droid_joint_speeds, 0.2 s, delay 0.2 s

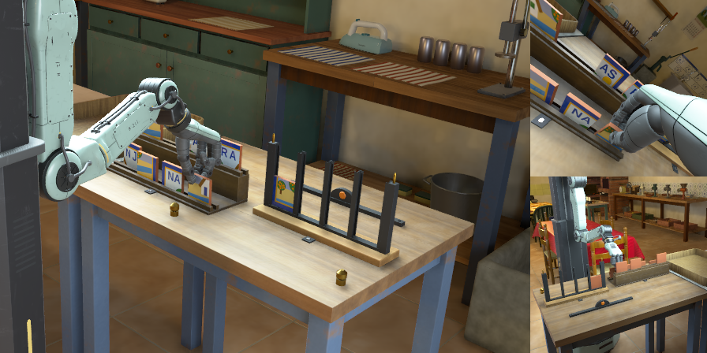R joints 0 -8 119 -11 -73 11, 526 -24 80, 3 -6 -100, 97 -23 5, 6, tips 19 41 149, 31 65 151, 8 66 151, -13 48 79. Torso joints 712. Base. Camera -867 -949 718, 83 44 -35, 49 -87 7

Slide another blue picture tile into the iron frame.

[0.01, 0.02, 0.08, 0.01, -0.10, -0.03, 1.00, 0.003, 0.041, -0.020, -0.007, -0.027, -0.011, -0.001, -0.022, -0.011, 0.000, -0.001, -0.006, 0.000, 0.000, 0.000, 0.00]
